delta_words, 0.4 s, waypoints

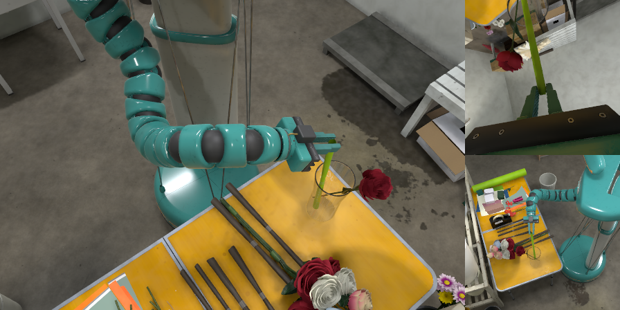R 207 685 446, 88 38 27, -28 -2 96, 16. Camera 1115, -1 85 52, 100 2 0

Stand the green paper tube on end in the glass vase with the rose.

R left 6 down 18 near 3 tipright 1 close 5
